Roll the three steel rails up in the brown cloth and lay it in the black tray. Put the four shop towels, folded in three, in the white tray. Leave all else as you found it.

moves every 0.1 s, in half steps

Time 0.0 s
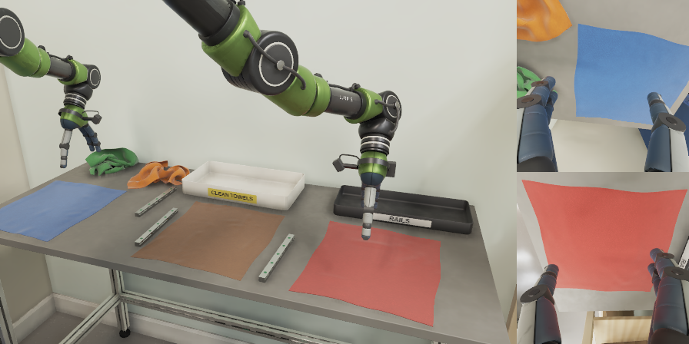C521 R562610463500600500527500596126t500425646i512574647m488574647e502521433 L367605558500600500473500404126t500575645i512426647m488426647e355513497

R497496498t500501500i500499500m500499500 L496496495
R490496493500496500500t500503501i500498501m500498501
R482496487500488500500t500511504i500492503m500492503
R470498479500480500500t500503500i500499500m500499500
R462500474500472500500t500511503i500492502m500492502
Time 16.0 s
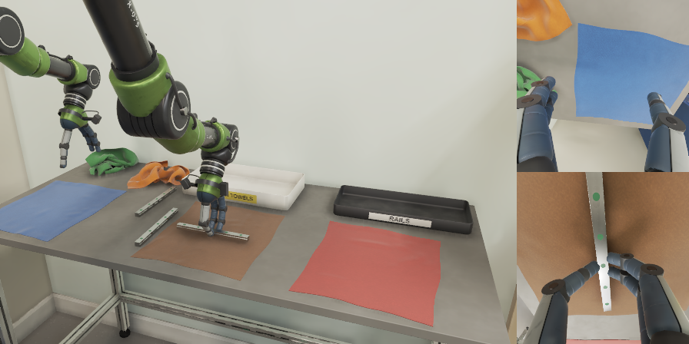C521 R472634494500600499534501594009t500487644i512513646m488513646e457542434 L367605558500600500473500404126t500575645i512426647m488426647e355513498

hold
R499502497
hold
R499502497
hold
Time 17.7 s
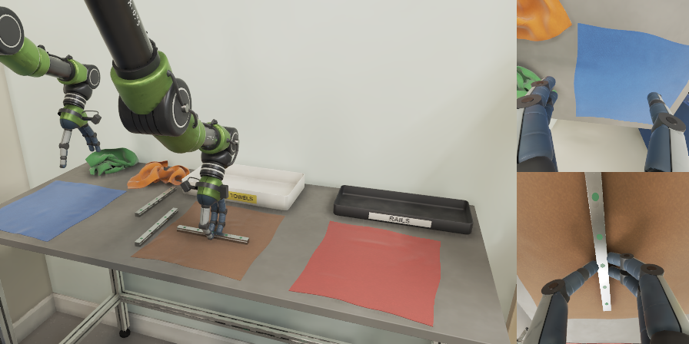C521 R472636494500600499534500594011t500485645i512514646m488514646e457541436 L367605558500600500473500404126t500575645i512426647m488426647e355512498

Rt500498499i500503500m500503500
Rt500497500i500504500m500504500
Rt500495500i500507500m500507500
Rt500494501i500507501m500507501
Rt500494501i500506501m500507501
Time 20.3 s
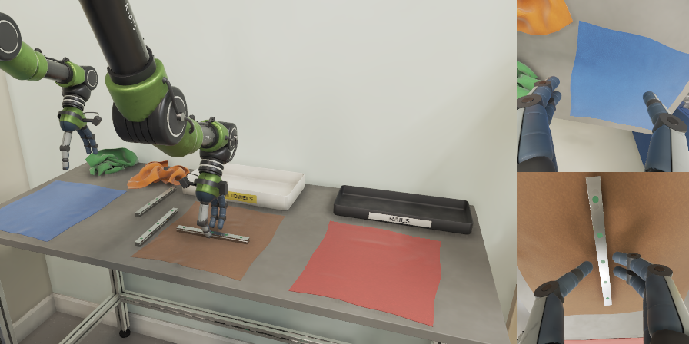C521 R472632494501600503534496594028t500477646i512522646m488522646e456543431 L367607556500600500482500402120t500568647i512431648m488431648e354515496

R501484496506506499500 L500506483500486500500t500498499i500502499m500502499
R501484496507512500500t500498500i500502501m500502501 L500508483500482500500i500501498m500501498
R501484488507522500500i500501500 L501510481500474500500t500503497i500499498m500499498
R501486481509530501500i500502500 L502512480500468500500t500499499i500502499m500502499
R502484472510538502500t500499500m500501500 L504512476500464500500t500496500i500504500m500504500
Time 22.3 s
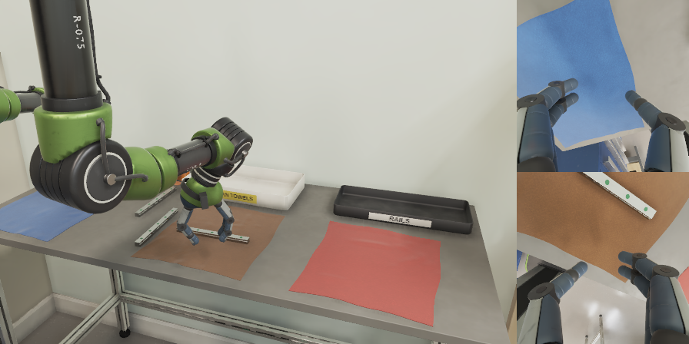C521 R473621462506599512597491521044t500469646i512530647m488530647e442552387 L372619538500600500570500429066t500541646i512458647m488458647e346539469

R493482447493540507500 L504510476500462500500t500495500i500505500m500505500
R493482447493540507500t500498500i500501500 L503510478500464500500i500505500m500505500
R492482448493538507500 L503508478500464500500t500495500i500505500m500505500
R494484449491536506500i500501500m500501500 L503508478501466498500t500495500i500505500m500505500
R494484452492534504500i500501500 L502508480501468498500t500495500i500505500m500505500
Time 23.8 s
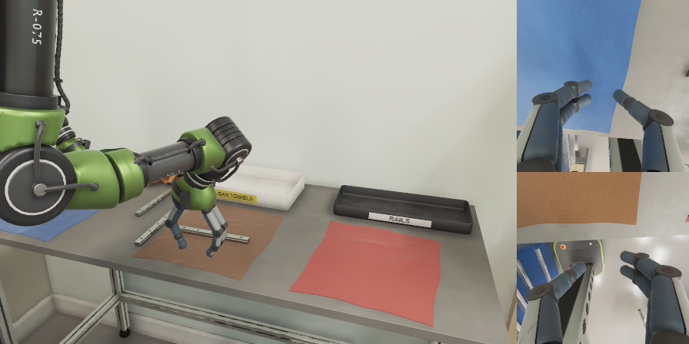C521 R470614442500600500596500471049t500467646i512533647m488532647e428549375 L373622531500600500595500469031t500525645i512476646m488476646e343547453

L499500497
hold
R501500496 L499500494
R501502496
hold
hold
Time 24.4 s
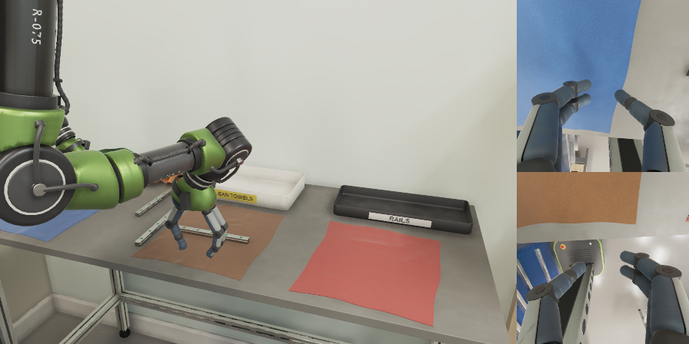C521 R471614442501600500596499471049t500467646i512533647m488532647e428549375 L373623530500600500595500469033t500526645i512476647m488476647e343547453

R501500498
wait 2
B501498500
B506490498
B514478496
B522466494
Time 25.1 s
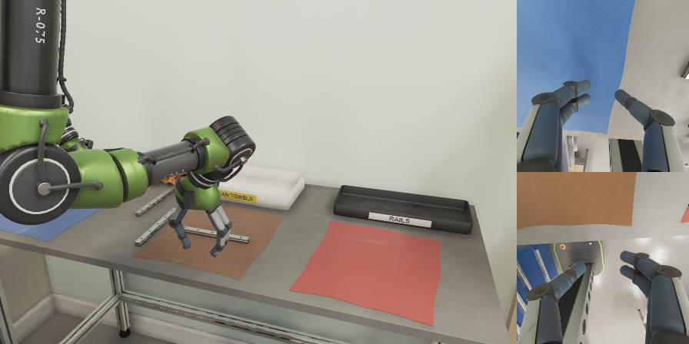C521 R473614442501600500596499470049t500466646i512533647m488532647e433549376 L375623531500600500595499469033t500526645i512476647m488476647e348547455

B528457492
B532450490
B534448490
B532450491
B528456492
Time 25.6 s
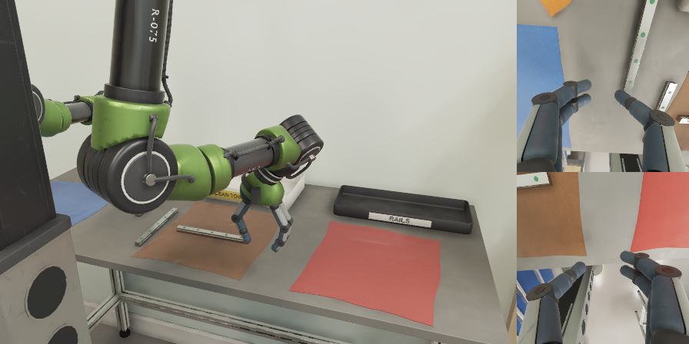C521 R507615449500600500594500467049t500466646i512533647m488532647e461549383 L412623541499600499594500465033t500526645i512476647m488476647e379547464

B522465493
B515477495
B507489498
hold
hold
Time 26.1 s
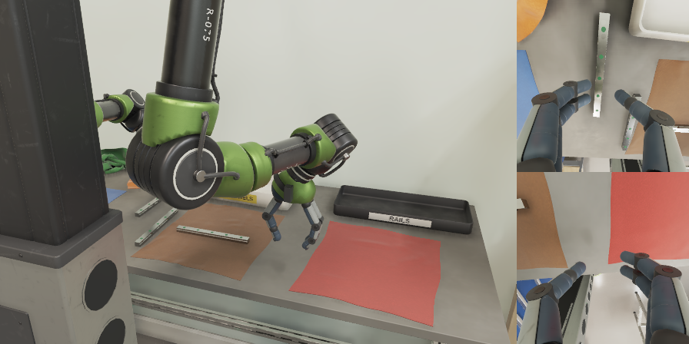C521 R519615450500600500594500466049t500466646i512533647m488532647e472549385 L426623544499600500593500464033t500526645i512476647m488476647e392547467

hold
hold
hold
hold
L501498498
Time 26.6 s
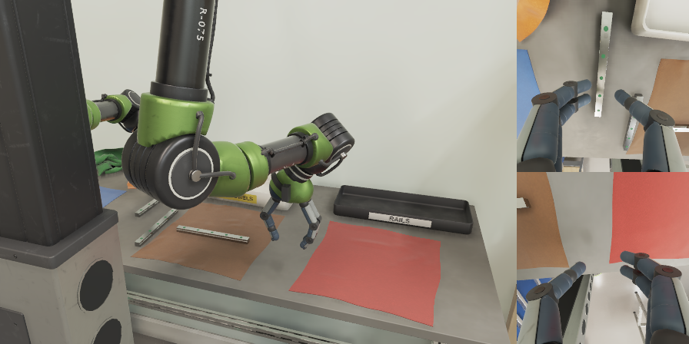C521 R519615451500600500594500466049t500466646i512533647m488532647e473549386 L426623544500600500593500464033t500526645i512476647m488476647e392547468

hold
hold
hold
hold
hold
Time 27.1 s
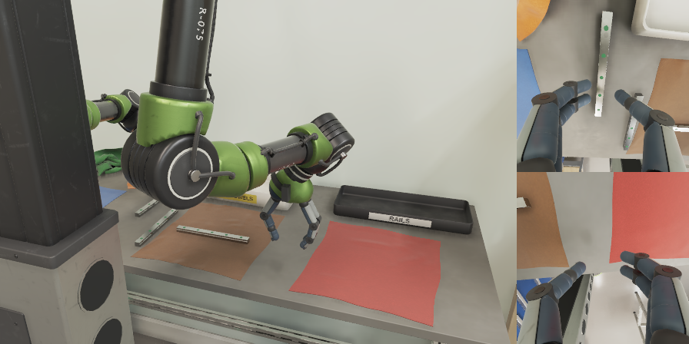C521 R519614450501600500594499466049t500466646i512533647m488532647e473549385 L425623544500600500593500464033t500526645i512476647m488476647e392547468

hold
L500506500
L498512503
L497520505
L497524508
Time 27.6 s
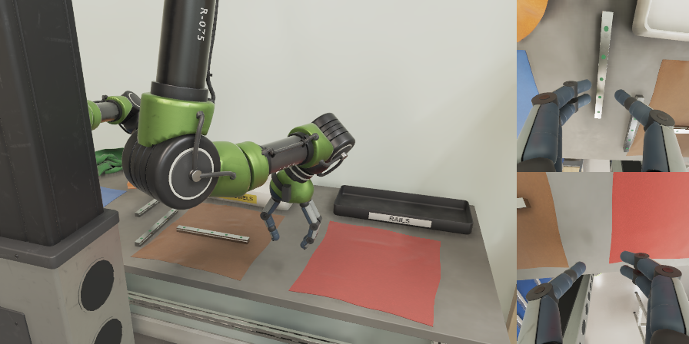C521 R519614450501600500594499466049t500466646i512533647m488532647e473549385 L425624544500600499593500464033t500526645i512476647m488476647e392547469

L497528508
L498530506
L498532503
L499530502i500501500m500501500
L498530499i500501500m500501500
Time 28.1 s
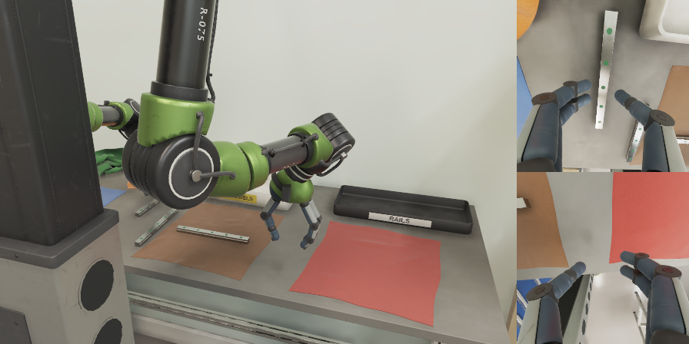C521 R519614450501600500594499466049t500466646i512533647m488532647e473549385 L425630546500600499593500464033t500526645i512476647m488476647e393545472

L498528499
L499524497t500499500
L501520498
hold
hold
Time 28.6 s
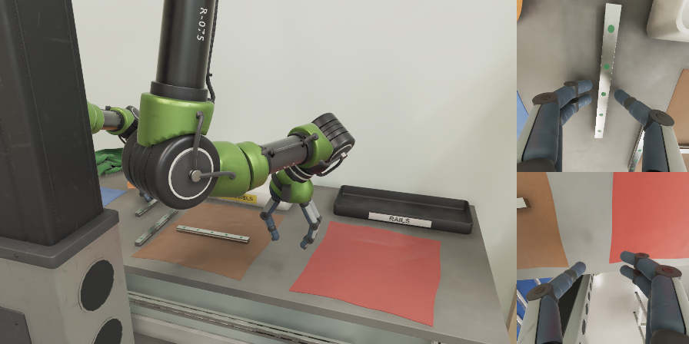C521 R519614450501600500594499466049t500466646i512533647m488532647e473549385 L425635546500600499593500464031t500525645i512476647m488476647e393544475

hold
L498500499
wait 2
Lt500497500i500504500m500504500
Lt500496500i500505500m500505500
Li500505500m500505500
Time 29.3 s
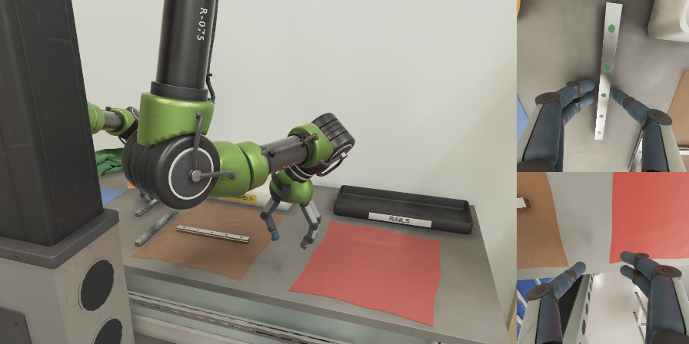C521 R519614450501600500594499466049t500466646i512533647m488532647e473549385 L425635546500600500593500464025t500522645i512480647m488480647e393544475

Lt500496500i500505500m500505500
Lt500496500i500505500m500505500
Lt500496500i500505500m500505500
Lt500496500i500505500m500505500
Lt500496501i500505500m500505500
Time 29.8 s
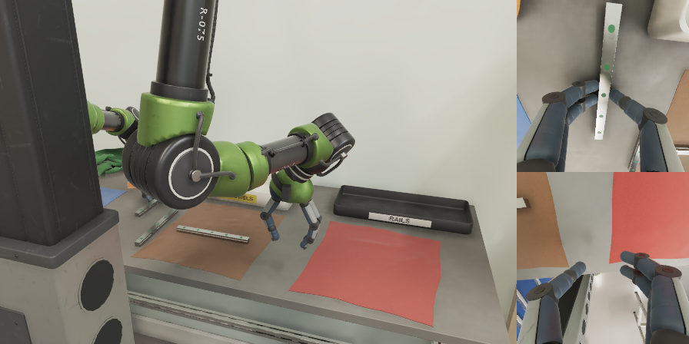C521 R519614450501600500594499466049t500466646i512533647m488532647e473549385 L425635546500600500593500464013t500517646i512487647m488487647e393544475

Lt500501500i500505500m500505500
Lt500495498i500505498m500505498
Lt500483492i500513494m500513494
Lt500472484i500520489m500520489
Lt500471483i500522488m500522488
hold
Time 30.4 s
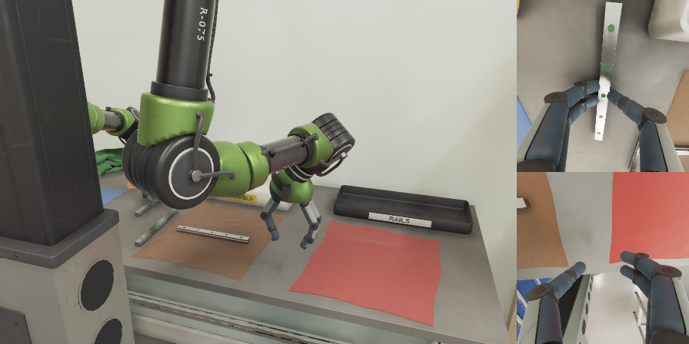C521 R519614451501600500594499466049t500466646i512533647m488532647e473549385 L425636546500600499593500464009t500514643i512488646m488488646e393544475

Lt500473486i500523488m500523488
Lt500474486
Lm500524488
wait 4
L501494498
hold
hold
hold
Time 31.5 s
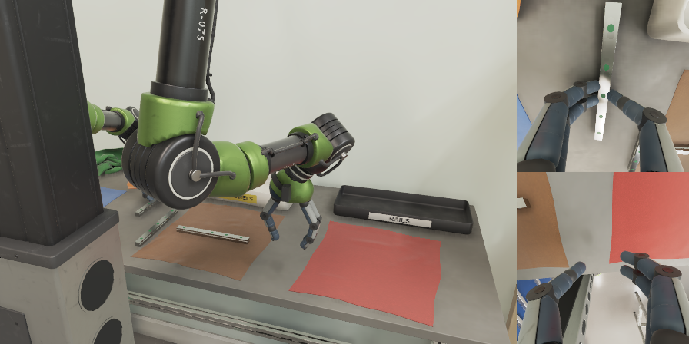C521 R519614451501600500594499466049t500466646i512533647m488532647e473549385 L425635546500600500593500464009t500514643i512488646m488488646e393544475

hold
L499482497
L499468494503502499500
L500456490
L499452487503504499500
L501460484500506500500
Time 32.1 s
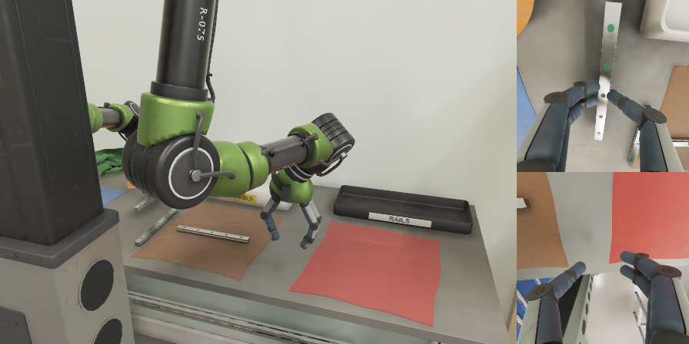C521 R519614451501600500594499466049t500466646i512533647m488532647e473549385 L425630545500600501593500463009t500514643i512488646m488488646e393546471

L503470482500510500500
L504482476500516500500
L509488472500522500500
L514490466502526501500
L519490459503530499500
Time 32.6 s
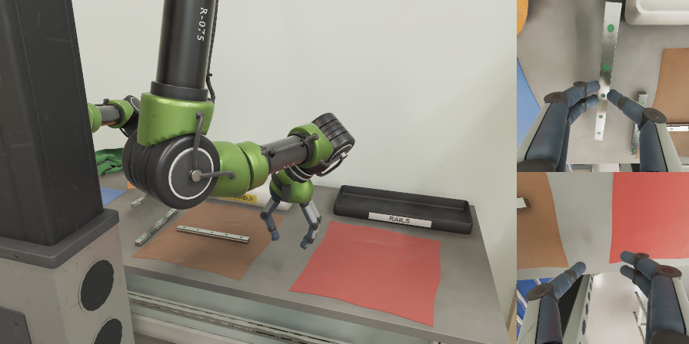C521 R519614451501600500594499466049t500466646i512533647m488532647e473549385 L426627542500600501589500455009t500514643i512488646m488488646e393547467

L524492451503532499500t500475487i500524487m500524487
L530492446501532498500
L534492441500532500500
L539494437500534500500
L541494434502534501500
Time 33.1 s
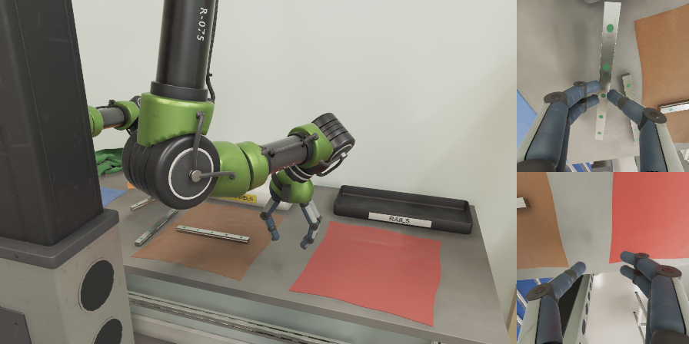C521 R519614450501600500594499466049t500466646i512533647m488532647e473549385 L432625531500600502577501436009t500514643i512488646m488488646e393549461

L545494432503534499500
L546494430503534499500
L546496430501536498500
L542496432500536500500
L542496436500536500500
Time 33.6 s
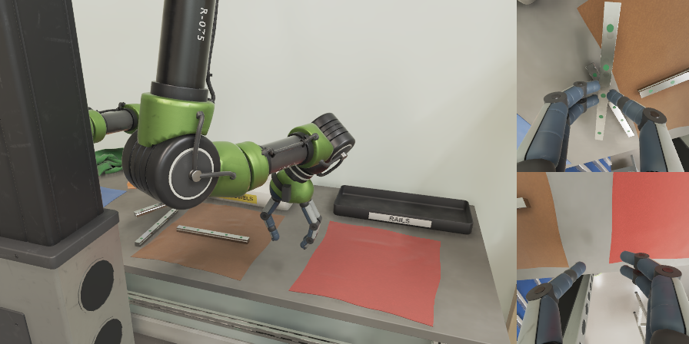C521 R519614450501600500594499466049t500466646i512533647m488532647e473549385 L441625518501600504560502420009t500514643i512488646m488488646e394551454

L539498440500536500500
L537498443500538500500
L536498445500538500500
L534498444502538501500
L533498442502536501500
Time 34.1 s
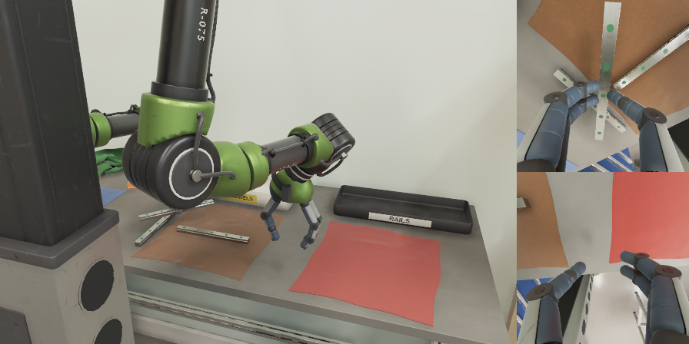C521 R519614450501600500594499466049t500466646i512533647m488532647e473549385 L449625507501600504538503408009t500514643i512488646m488488646e395551451

L532500444500536500500
L532500444499536502500
L532500447500536500500
L531500448500536500500
L530502450500534500500
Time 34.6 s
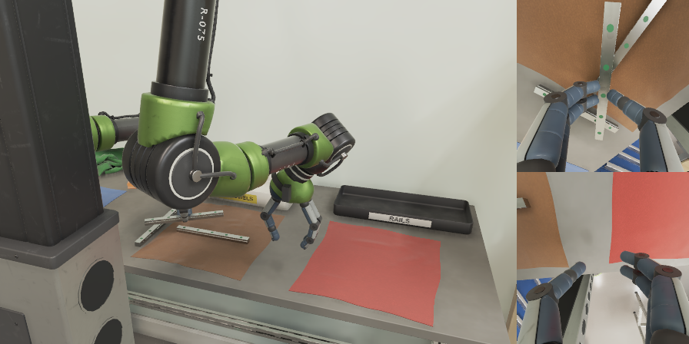C521 R519614450500600500594499466049t500466646i512533647m488532647e473549385 L455626497502600504515504401009t500514643i512488646m488488646e396551449

L529502455499534502500
L529502459499532502500
L528502463499532502500
L527504465500532500500
L525504471500530500500t500475489i500525487m500525487
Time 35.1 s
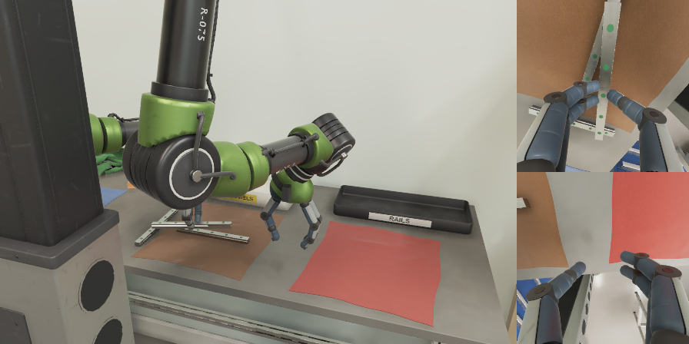C521 R519614450500600500594499466049t500466646i512533647m488532647e473549385 L460626490501600503495503400009t500514643i512488646m488488646e398551449

L525504474500530500500
L525504478500528500500
L521504483500528500500
L521508488497524501500t500474486
L518512491496518502500
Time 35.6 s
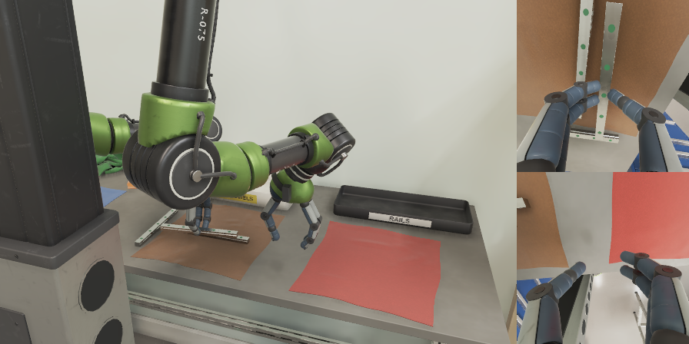C521 R519615450500600500594500466049t500466646i512533647m488532647e473549385 L465628486502600503474503403009t500515645i512489646m488489646e402550450

L517520493496514502500
L515524493494512501500
L512518496
hold
hold
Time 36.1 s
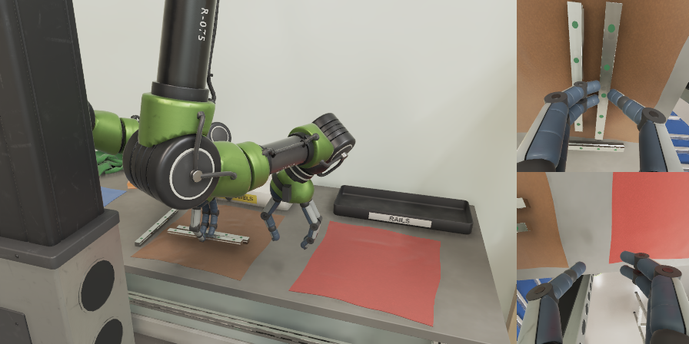C521 R519615450500600500594500466049t500466646i512533647m488532647e473549385 L469632485501600500467500406009t500515644i512489646m488489646e408548453

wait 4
L497498498
hold
hold
hold
L498500499
L498504499502500501500
L498506499
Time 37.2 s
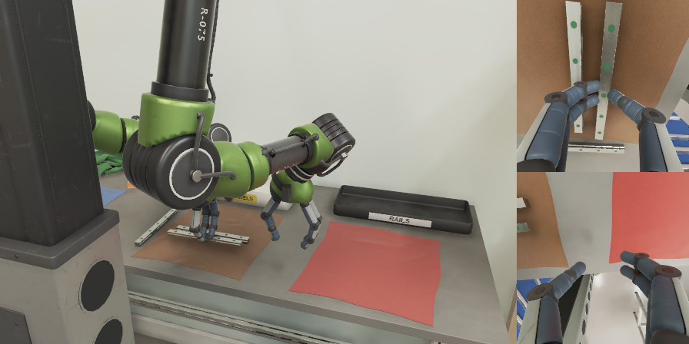C521 R519615450500600500594500466049t500466646i512533647m488532647e473549385 L468633485501600500467500406009t500515644i512489646m488489646e408548453

L498508499
L498508499
L498508499
L498508499
L498506499499500502500
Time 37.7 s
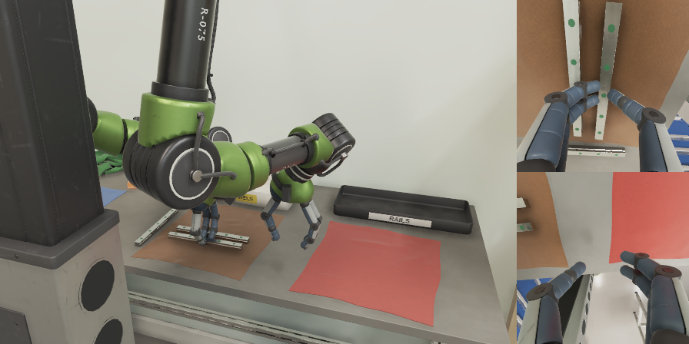C521 R519615450500600500594500466049t500466646i512533647m488532647e473549385 L468635485500600500467500406009t500515644i512489646m488489646e408548454

hold
L498500499
hold
hold
L498500499t500480491i500519491m500519491
Lt500493497i500507497m500507497
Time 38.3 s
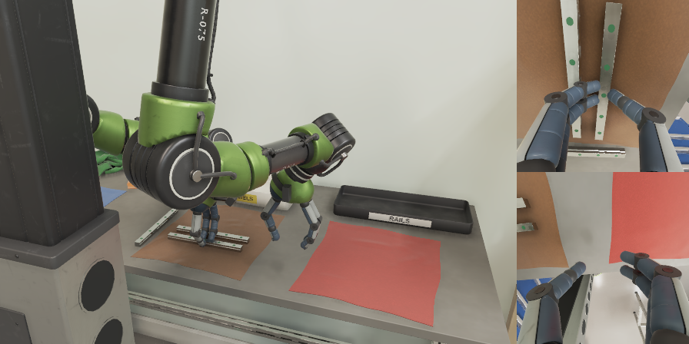C521 R519615450500600500594500466049t500466646i512533647m488532647e473549385 L468635485500600500467500406009t500515645i512489646m488489646e409548454

Lt500501500i500499500m500499500
L498498499t500502500i500498500m500498500
Lt500502500i500497500m500497500
Lt500503500i500496500m500496500
Li500497500m500497500
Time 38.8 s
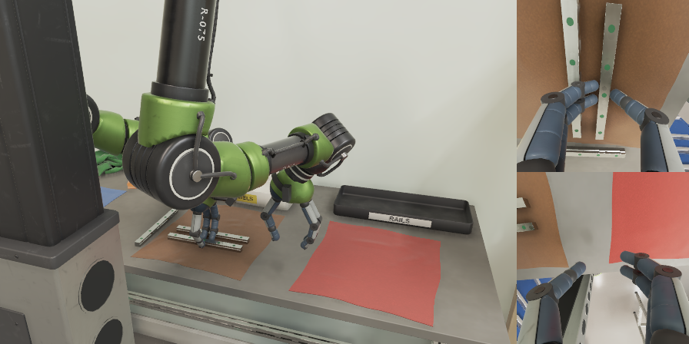C521 R519615450500600500594500466049t500466646i512533647m488532647e473549385 L468635485500600500467500406018t500519645i512485646m488485646e409548454

Li500496500m500496500
Lt500499500i500497500m500497500
Lt500500501m500497500
Li500498500
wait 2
L498482499t500501499i500498500m500498500
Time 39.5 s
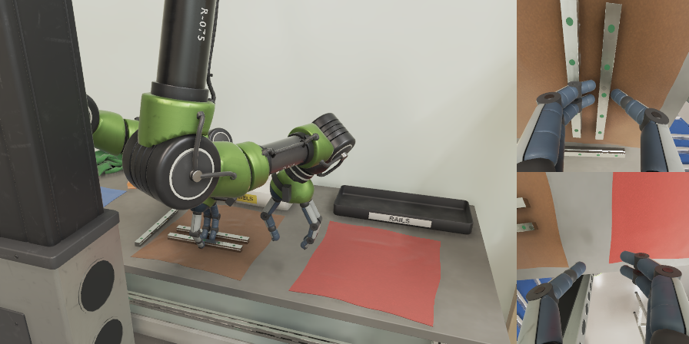C521 R519615450500600500594500466049t500466646i512533647m488532647e473549385 L468635485500600500467500406022t500520646i512481646m488481646e409548454

L498468499503500499500t500502499i500497500m500497500
L498462499503496499500t500502500
L497466498501490498500i500499500
L493476500500482500500
L489482502500472500500
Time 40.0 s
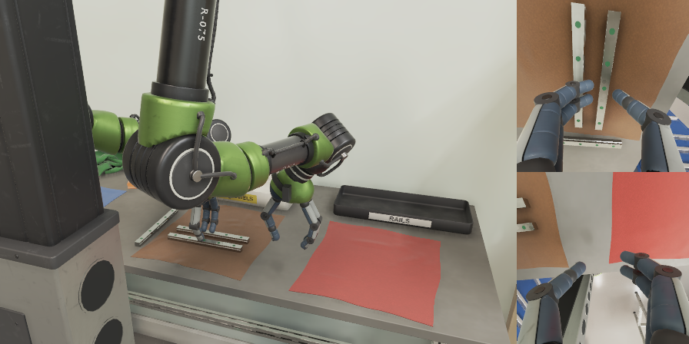C521 R519615450500600500594500466049t500466646i512533647m488532647e473549385 L468630485500600501471501404027t500522646i512479646m488479646e406549453

L484488506500466500500
L479490510500462500500
L471492514500460500500
L467492516500458500500
L457494519500456500500
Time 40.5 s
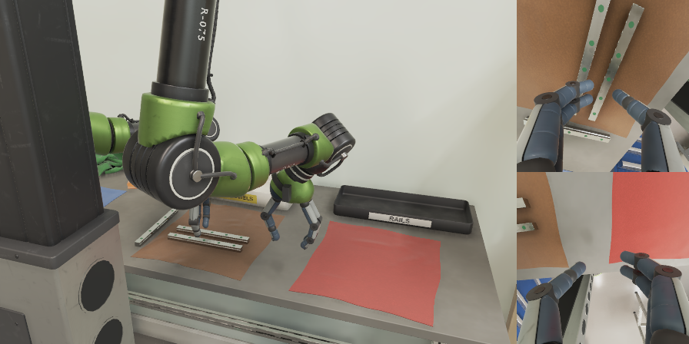C521 R519615450500600500594500466049t500466646i512533647m488532647e473549386 L464628487500600501495501400027t500522646i512479646m488478646e401550450

L454494521500456500500
L451494525500454500500
L448496525500454500500i500499500
L448496525500452500500
L450498526500452500500
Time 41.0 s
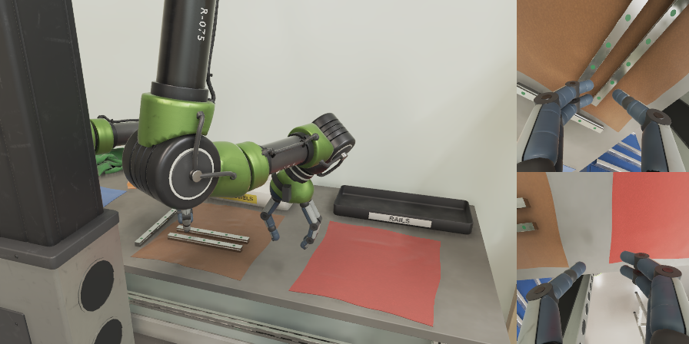C521 R519614450500600500594500466049t500466646i512533647m488532647e473549386 L455627492500600500525500403027t500522646i512478646m488478646e394552447

L451498525500452500500
L457498524500452500500
L460500523502452501500
L464500521502452501500
L465502519503454499500
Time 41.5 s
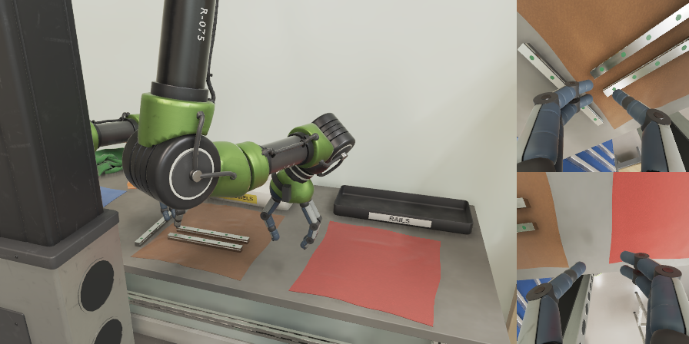C521 R519614450500600500594500466049t500466646i512533647m488532647e473549386 L447627497499600500554500416027t500522646i512478646m488478646e389552443

L465502519501454498500
L467504519501456498500
L469504520500456500500
L472506519502458501500
L472506519502458501500
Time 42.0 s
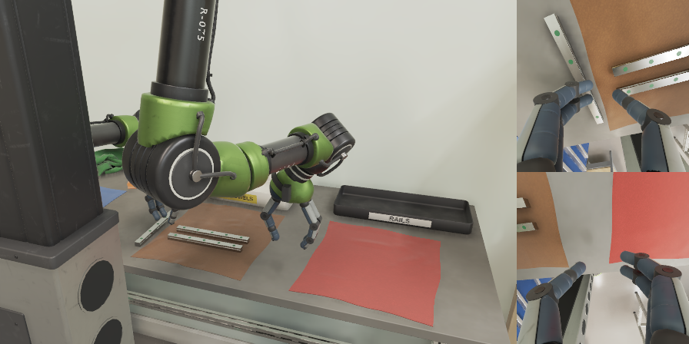C521 R519614450500600500594500466049t500466646i512533647m488532647e473549386 L441628501500600500577500436027t500522646i512478646m488478646e387552439

L473506518502460501500
L475506519500462500500
L476506517500464500500
L479508517500466500500
L481508514500468500500
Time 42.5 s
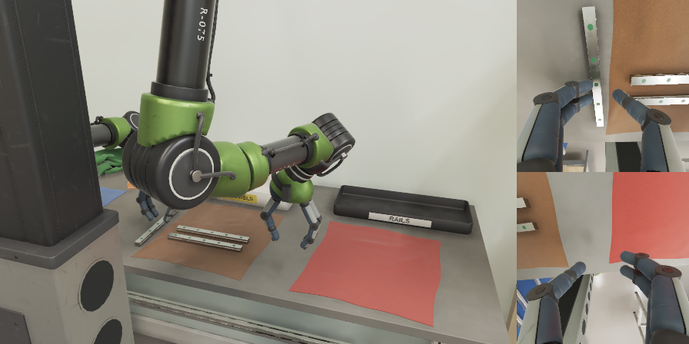C521 R519614450500600500594499466049t500466646i512533647m488532647e473549386 L436629504499600500590500457027t500522646i512478646m488478646e385552436

L484506513500472500500
L487504508502480501500
hold
hold
hold
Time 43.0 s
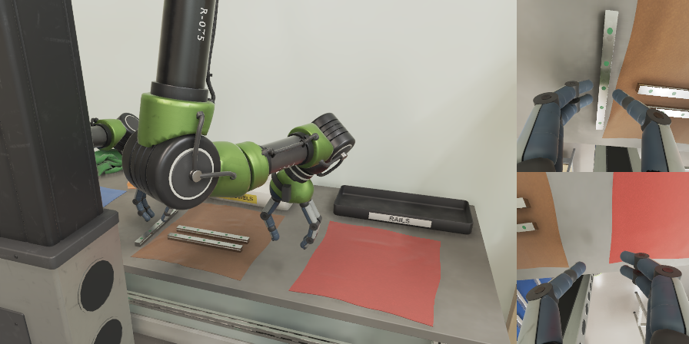C521 R519614450501600500594499466049t500466646i512533647m488532647e473549386 L434630506499600500595501469027t500522646i512478646m488478646e385552435

hold
L498506499501500498500
L498512499i500501500
L498518499499500497500
L498520499t500499500i500500501
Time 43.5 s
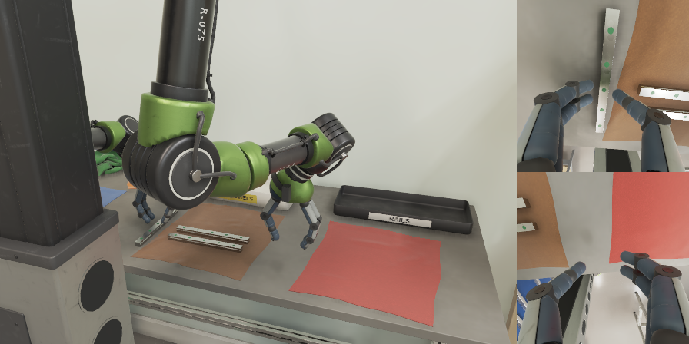C521 R519614450501600500594499466049t500466646i512533647m488532647e473549386 L434632506500600500595500469027t500522646i512478646m488478646e385552435

L498522499i500501500
L498520496
L499514497i500501500
hold
Lt500501500
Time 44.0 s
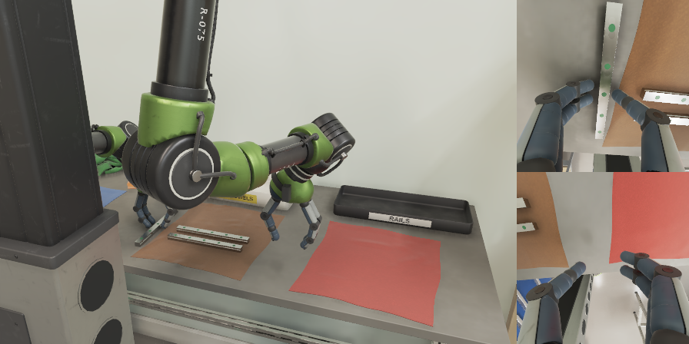C521 R519614450501600500594499466049t500466646i512533647m488532647e473549386 L434635506500600500595500469026t500522646i512479647m488478646e385552436

L498500499
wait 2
Lt500495500i500505500m500504500
hold
Lt500495500i500506500m500504500
Lt500495500i500506500m500504500
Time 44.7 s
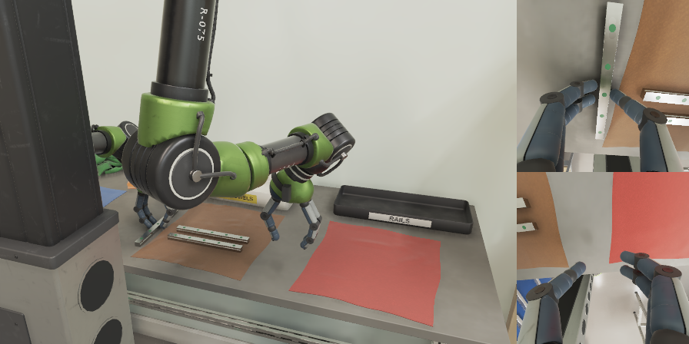C521 R519614450501600500594499466049t500466646i512533647m488532647e473549386 L434635506500600500595500469017t500518646i512484647m488482646e385552436

Lt500499500i500506500m500504500
Li500506500m500504501
Li500501499m500505500
Li500500499m500505500
Lm500506499
Lt500492497i500507498m500505498
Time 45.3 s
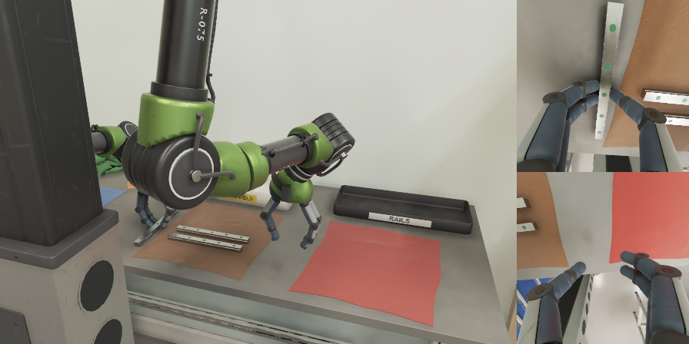C521 R519614450501600500594499466049t500466646i512533647m488532647e473549386 L434635506500600500595500469013t500518646i512487647m488488647e385552436

Lt500481491i500516494m500513494
Lt500471484i500523489m500521489
Lt500470483i500524488m500523488
Lt500472484
hold
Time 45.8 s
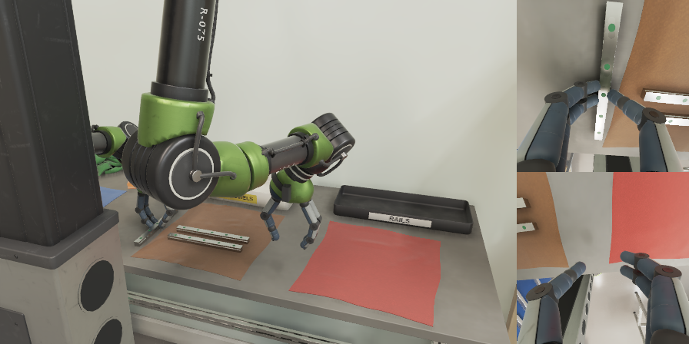C521 R519614450501600500594499466049t500466646i512533647m488532647e473549386 L434636506500600500595500469009t500514644i512489646m488488647e385552436

Lt500473485m500524488
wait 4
L501498498
hold
hold
L499482497500502500500
L499468494501504498500t500473486i500525487m500524487
L499458494501506498500
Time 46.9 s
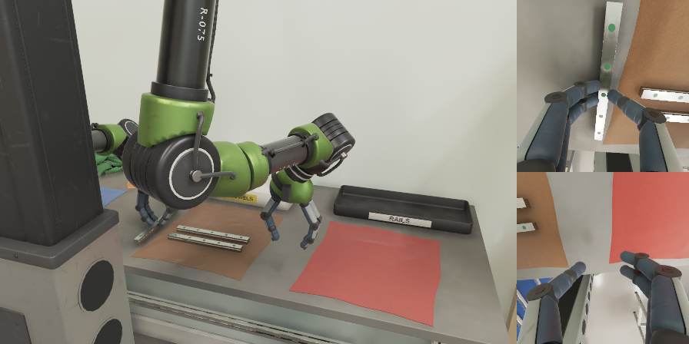C521 R519614451500600500594499466049t500466646i512533647m488532647e473549386 L434633506500600500595500468009t500514644i512489646m488488647e385552436

L497458493500506500500
L498464492500512500500
L500474490500518500500
L502484487502524501500
L506490485502528501500
